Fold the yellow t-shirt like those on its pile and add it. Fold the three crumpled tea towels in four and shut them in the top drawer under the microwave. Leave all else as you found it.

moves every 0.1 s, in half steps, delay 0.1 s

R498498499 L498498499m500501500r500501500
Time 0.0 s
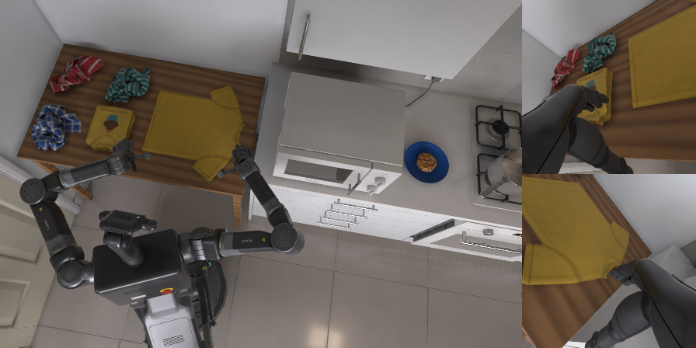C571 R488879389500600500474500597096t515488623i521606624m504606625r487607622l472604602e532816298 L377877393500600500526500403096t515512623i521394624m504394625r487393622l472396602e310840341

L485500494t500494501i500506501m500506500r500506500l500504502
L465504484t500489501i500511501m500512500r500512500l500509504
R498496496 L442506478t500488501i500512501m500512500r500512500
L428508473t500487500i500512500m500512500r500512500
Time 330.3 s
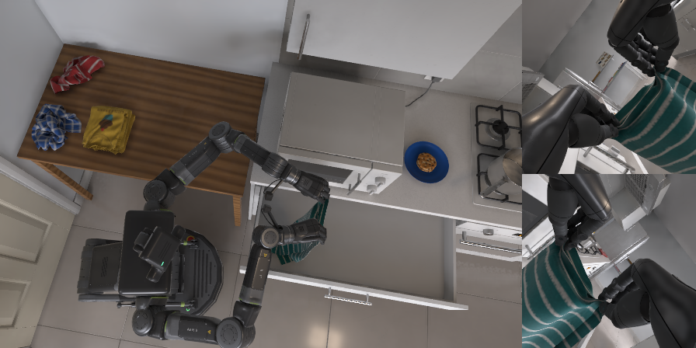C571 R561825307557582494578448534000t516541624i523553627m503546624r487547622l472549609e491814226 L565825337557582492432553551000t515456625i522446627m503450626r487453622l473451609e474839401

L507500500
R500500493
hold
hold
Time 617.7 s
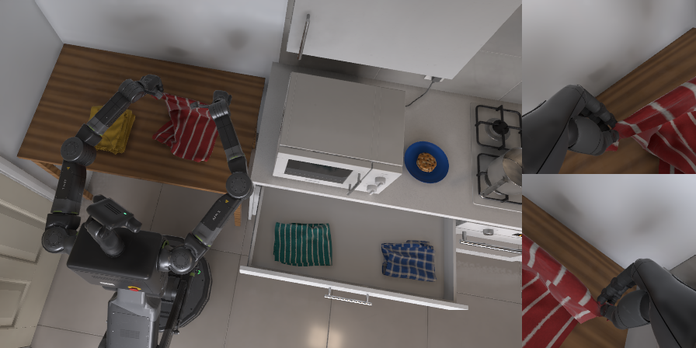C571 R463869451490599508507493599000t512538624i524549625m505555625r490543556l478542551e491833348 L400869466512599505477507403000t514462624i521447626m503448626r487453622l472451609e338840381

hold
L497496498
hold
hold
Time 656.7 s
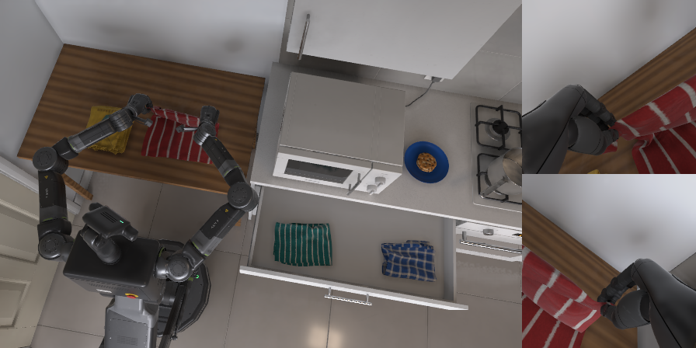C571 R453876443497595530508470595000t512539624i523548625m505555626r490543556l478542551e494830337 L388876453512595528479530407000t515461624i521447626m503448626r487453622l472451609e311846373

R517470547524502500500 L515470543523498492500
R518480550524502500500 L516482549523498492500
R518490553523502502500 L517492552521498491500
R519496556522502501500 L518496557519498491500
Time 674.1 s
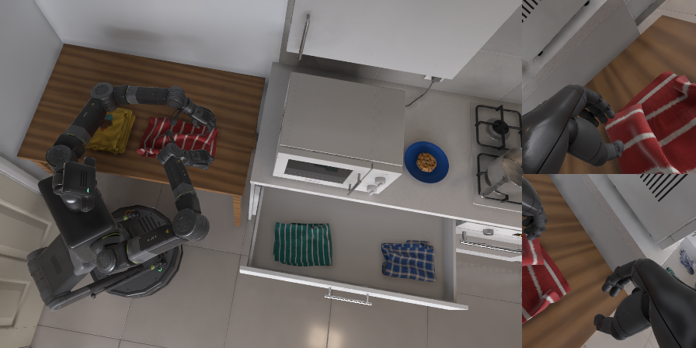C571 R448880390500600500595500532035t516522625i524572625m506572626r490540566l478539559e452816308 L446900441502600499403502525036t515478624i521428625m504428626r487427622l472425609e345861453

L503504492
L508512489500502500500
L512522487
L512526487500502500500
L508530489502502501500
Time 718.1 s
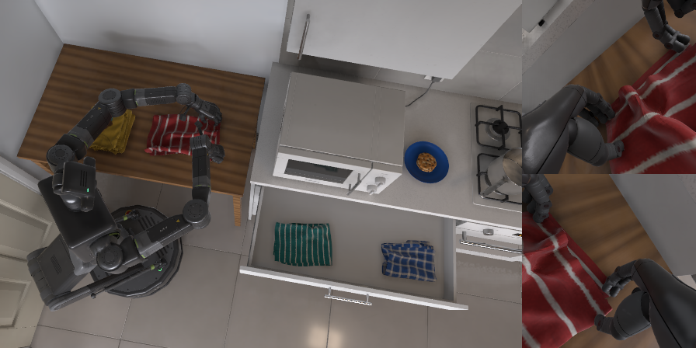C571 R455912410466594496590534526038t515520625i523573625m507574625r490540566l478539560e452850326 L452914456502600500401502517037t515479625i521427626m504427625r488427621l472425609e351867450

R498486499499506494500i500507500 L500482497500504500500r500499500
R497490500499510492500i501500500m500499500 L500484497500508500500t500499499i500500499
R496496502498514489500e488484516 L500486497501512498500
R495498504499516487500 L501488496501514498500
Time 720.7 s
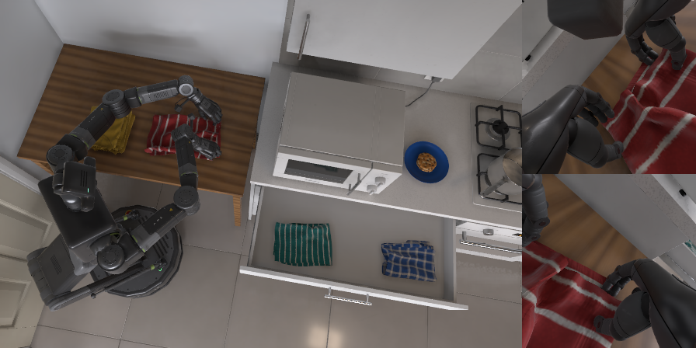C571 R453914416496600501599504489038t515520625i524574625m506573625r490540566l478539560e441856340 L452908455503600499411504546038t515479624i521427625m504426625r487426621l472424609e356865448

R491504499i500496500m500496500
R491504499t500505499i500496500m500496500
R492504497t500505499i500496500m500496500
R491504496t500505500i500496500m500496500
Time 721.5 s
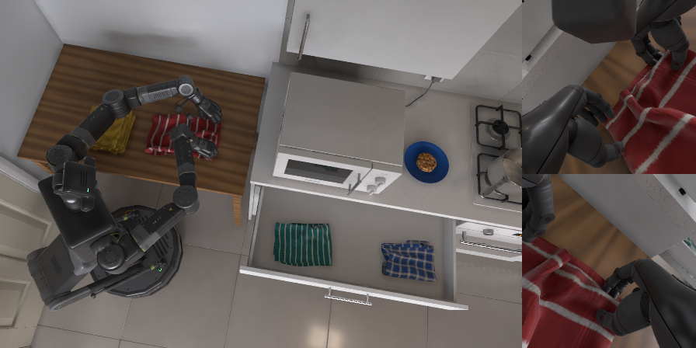C571 R451914417496600501599504488019t515530624i524566625m506563625r490540566l478539560e440856341 L452908455503600499411504546038t515479624i521427625m504426625r487426621l472424609e356865448

R492504497i500496500m500496500
R490504497t500504500i500496500m500496500
Rt500504500i500496500m500496500
R491504499t500504500i500496500m500495500
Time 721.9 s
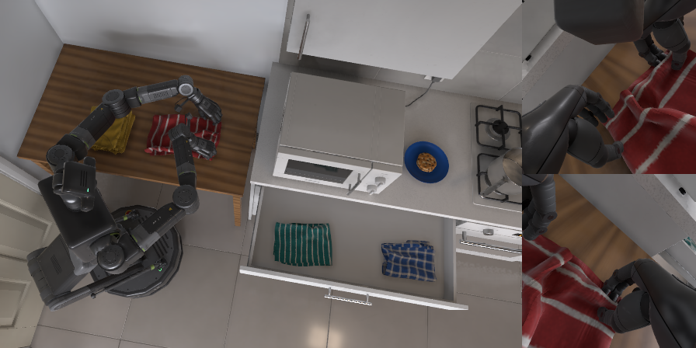C571 R450914417496600501599504488011t515534624i524562625m506559625r490540566l478539560e440857341 L452908455503600499411504546038t515479624i521427625m504426625r487426621l472424609e356865448

R491504499t500505500i500495500m500495500
R490504497t500506500i500495500m500494500
R490504497t500506500i499494500m500494500
Rt500503499i499493499m500498499
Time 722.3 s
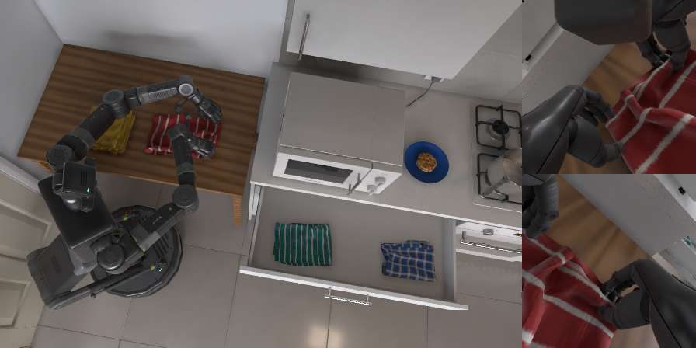C571 R449914417496600500599504488006t515535625i524558626m507556627r490540566l478539560e439857341 L452908455503600499411504546038t515479624i521427625m504426625r487426621l472424609e356865448

Ri499493499
Ri500492499
Rt501505499i500495499
Rt502519494i498492496m499491496r500500499l501500499
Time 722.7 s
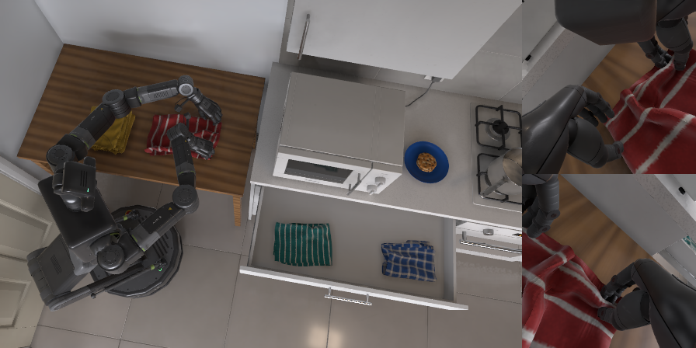C571 R449914417496600500599504488006t514534625i525554627m507556626r490540566l478539560e439857341 L452908455503600499411504546038t515479624i521427625m504426625r487426621l472424609e356865448

Rt504533486i495486493m498484492r500500497l501500497
Rt506543478i494481489m498479488
Rr500500497l501500497
Ri496482491r500500497l501500497
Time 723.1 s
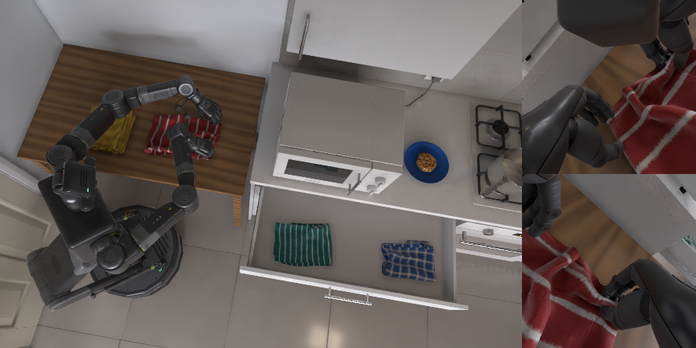C571 R448914417496600500599504488001t512537625i523552625m505554626r490540563l479539557e439857342 L452908455503600499411504546038t515479624i521427625m504426625r487426621l472424609e356865448

hold
Rr500500497l500500498
Rr500500497l500500498
R498500496500496500500l500500498
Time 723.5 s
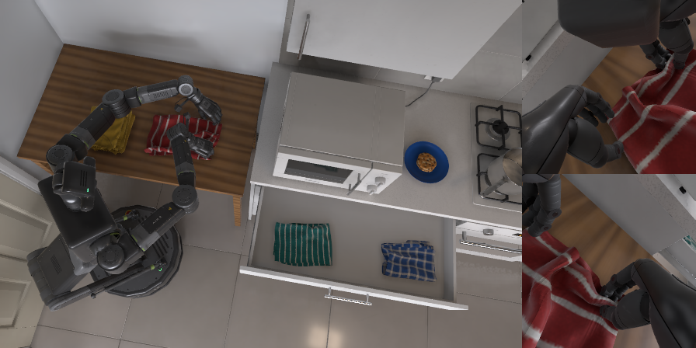C571 R448914417496600500599504488001t512538624i525552625m505555626r490540560l479539554e439857342 L452908455503600499411504546038t515479624i521427625m504426625r487426621l472424609e356865448

R499492494500488497500r500501498l500501498
R501484491501480496500
R504476491501476496500l500501499
R507470490501474496500r499501499l500501499
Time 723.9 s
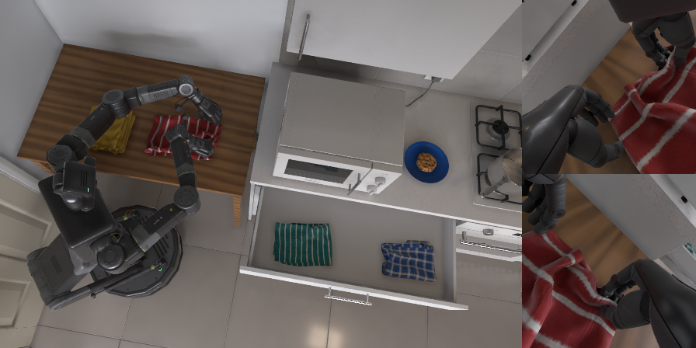C571 R449912416498600500600502498000t513538625i524552625m505555626r491541557l479540552e441856340 L452908455503600498411504546038t515479624i521427625m504426625r487426621l472424609e356865448

R506468492501472498500
R506472492501472498500r500501499l500501499
R506474492501478498500r500502499e517480477
R505480494500484500500
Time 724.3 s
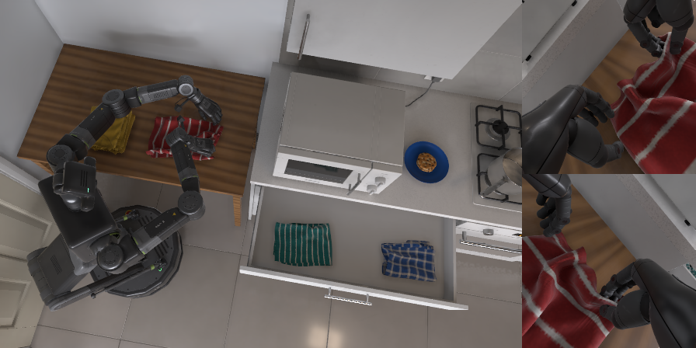C571 R450907415500600500599500517000t513538625i524551625m505555626r490542556l478541551e446852334 L452908455503600499411504546038t515479624i521427625m504426625r487426621l472424609e356865448

R501488496500492500500
hold
hold
hold
R500498497
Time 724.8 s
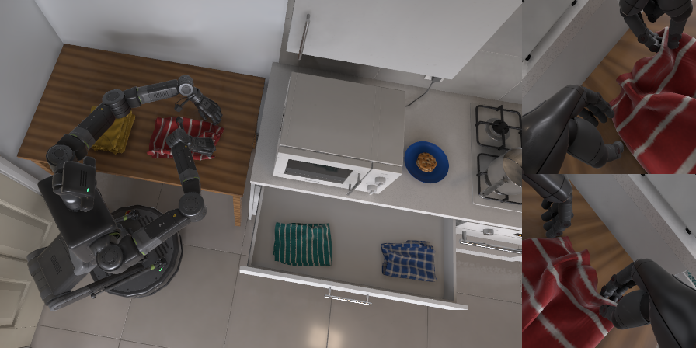C571 R451905415500600500598500522000t513538625i524551625m505555626r490543556l478542551e447850332 L452908455503600499411504546038t515479624i521427625m504426625r487426621l472424609e356865448

hold
R500498497500498500500 L502496494498496499500
R500498497500496500500 L507498490494492498500
R500498497500494500500 L511498488491488496500
R500498497500494500500 L512498487489484495500
R500498497500492500500 L512500484489482495500
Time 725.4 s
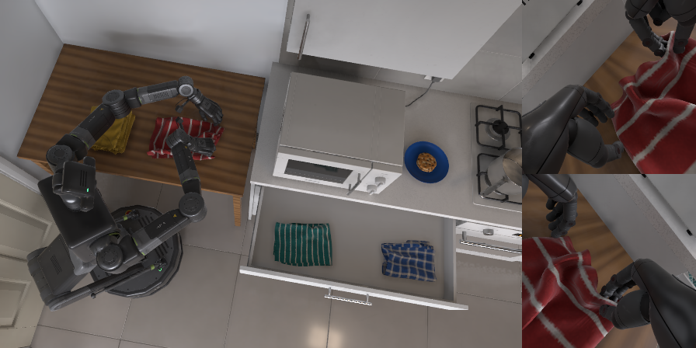C571 R451905415500600500597500524000t513538625i524551625m505555626r490543556l478542551e448850332 L453908454505600495409506542038t515479624i521427625m504426625r487426621l472424609e356866448

R500498497500492500500 L510502483489480495500
R500498497500492500500 L510502483486480495500
R500498497502490501500 L510502483485480494500
R500498497502490501500 L506504482485480494500
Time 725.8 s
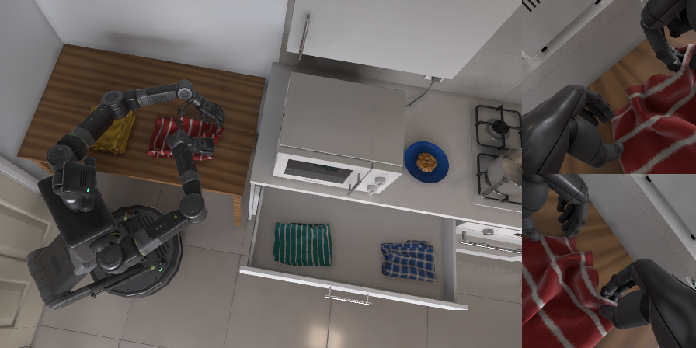C571 R451905415500600499596500529000t513538625i524551625m505555626r490543556l478542551e448850331 L456908451510599487405513528038t515479624i521427625m504426625r487426621l472424609e354868448

R500496497500492500500t507539479 L505504484488480493500
R498496496500492500500 L502508484494486495500
R498498496500490500500 L502514484497494498500
R501498496500492500500 L501516486e501504498
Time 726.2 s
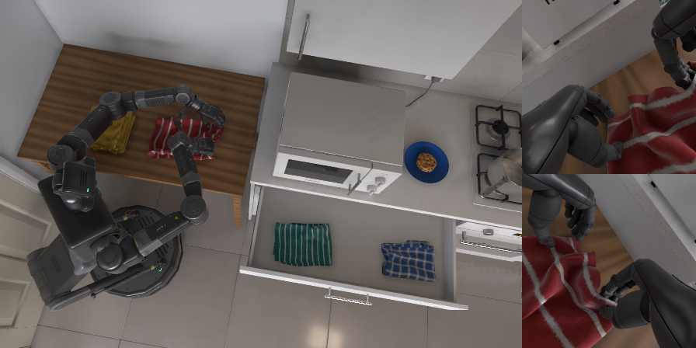C571 R450905415500600500594500535000t513538625i524551625m505555626r490543556l478542551e449850329 L458910447516597481403519514038t515479624i521427625m504426625r487426621l472424609e350872449

R501498496500494500500 L501516488e503504500
L499510492
hold
Lt501501501r500501500
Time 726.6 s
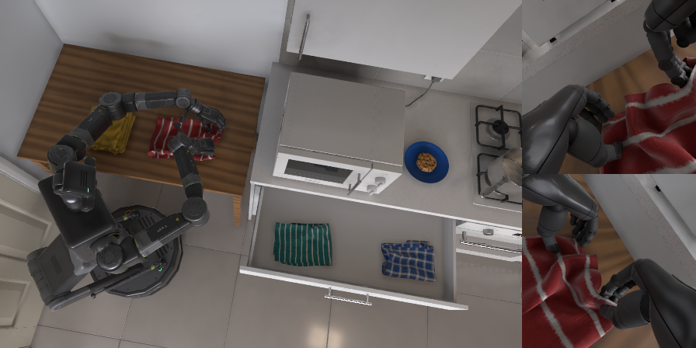C571 R451905414500600499592501539000t513538624i524552625m505554626r490543556l478542551e450850328 L458913445516597480403519513038t514479624i521427625m504426625r487426621l472424609e350873449

L500500497t501496500i500502500m500501500r500505500l500505500
R498498496500498500500 Lt501491499i500505499m500503499
L500500497t501490498i500505499m500504499r500505500l500505500
R500498497 Lt500495499i500503500r500503500l500503500
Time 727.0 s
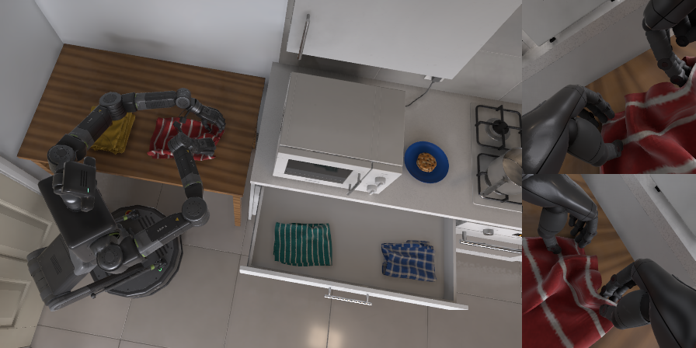C571 R451905414500600499592500540000t513538624i524552625m505554626r490543556l478542551e450850328 L458913445516597480403519513033t515476624i521429625m504428625r487430621l472428609e350873449

Lr500503500l500503500
Lt500501501
Lt500501501m500501501r500502500l500502500
Lt500502501r500502500l500502500
R498498496501502498500 Lr500502500l500502500
R499498492501504498500 Li500501500m500501500r500502500l500502500
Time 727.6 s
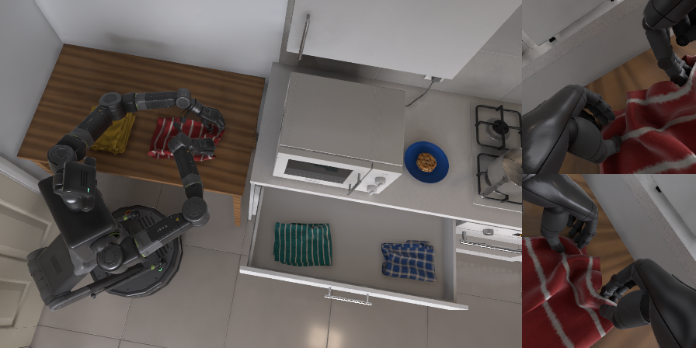C571 R451905414500600499592501540000t513538624i524552625m505554626r490543556l478542551e451850328 L458914445516597480403519513025t515471624i521432625m504431625r487435621l473433609e350873449

R498498489500506500500 Ll500502500
R499498484500506500500 Lt500502500
R497500483500508500500 Lm500501500r500501500
R497500483500508500500
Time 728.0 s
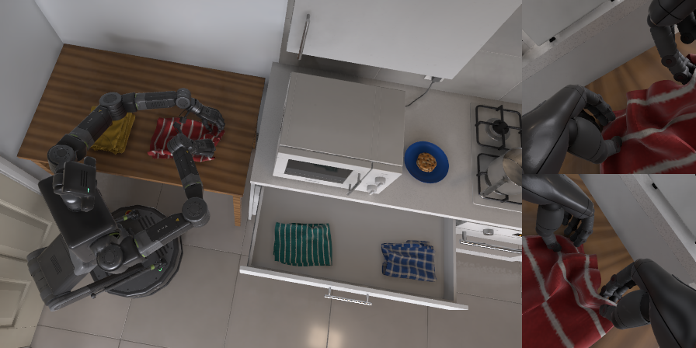C571 R450905413500600500593500537000t513538624i524552625m505554626r490543556l478542551e451850327 L458913445516597480403519513025t516472624i521433625m504432625r487437621l473435609e350873449

R497500483500510500500e502496494
R497498480500510500500e502494497
R497498480500510500500
R497500480500510500500
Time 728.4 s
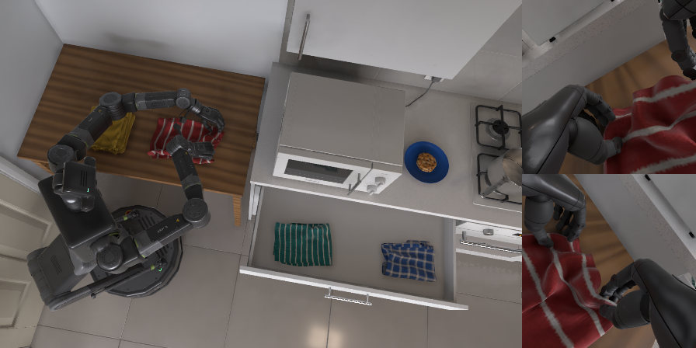C571 R450906410500600500595500531000t513538624i525552625m505554626r490543556l478542551e451849326 L458913445516597480403519513026t516473624i521433625m504433625r487438621l473435609e350873449

R499498482500510500500
R499498482500508500500
R497498483500508500500
R496500485500508500500
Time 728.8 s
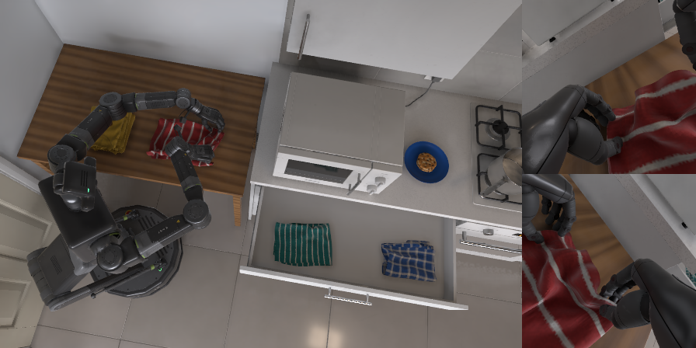C571 R450906406500600500597500524000t513538624i525552625m505554626r490543556l478542551e452850325 L458913445516597480403519513026t516473624i521433625m504433625r487438621l473435609e350873449

R498500486500508500500
R499498487500506500500m499481489
R500498490
hold
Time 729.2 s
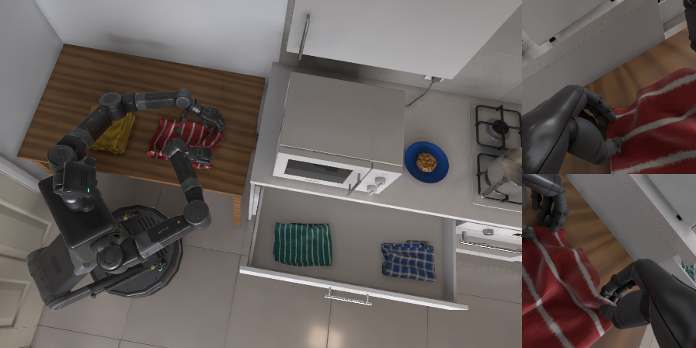C571 R449906404500600500598500519000t513538624i525552625m506554626r490543556l478542551e452850325 L458913445516597480403519513026t516473624i521433625m504432625r487438621l473435609e350873449

hold
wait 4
R498496496 L501498496502504501500i500499500r500499500
R499498494500502500500 L503498492506508502500t499503501i500497501m500497500r500495501l500496500
R499498494 L504498491508514503500t499506501i500494501m500494500r500490500l500490500
